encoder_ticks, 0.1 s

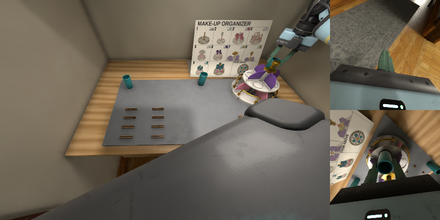R joints 126 82 -88 57 -92 100 41, 403 -724 977, 0 4 -100, -91 -42 -2, 39. L joints 30 19 -114 40 -85 45 -155, -161 267 388, -82 0 -57, 0 100 0, 0. Torso joints 396. Base. Head -25 56. Camera 182 -30 1288, 51 -24 -83, -42 -91 0
3481,2982,1045,2702,999,3186,2511,39,2390,2262,752,2498,1080,2558,288,0,396,0,0,2048,1763,2685

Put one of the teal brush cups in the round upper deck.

3476,2982,1044,2699,1001,3182,2508,30,2389,2262,752,2498,1080,2558,287,0,396,0,0,2048,1763,2685
